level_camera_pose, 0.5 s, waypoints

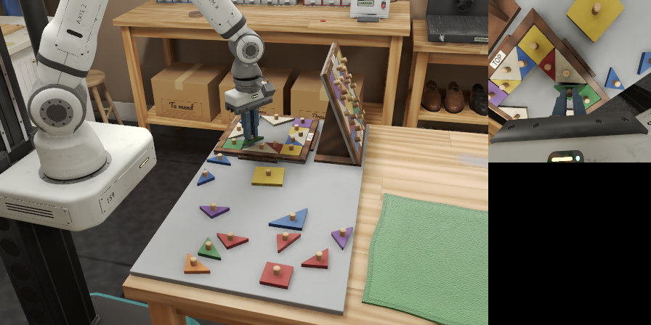R -8 548 1045, 1 100 0, -80 1 -60, 11. Base. Camera 1504, -2 52 85, 100 5 0
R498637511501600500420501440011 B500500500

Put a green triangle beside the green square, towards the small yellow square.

R498639511501600500417501445000
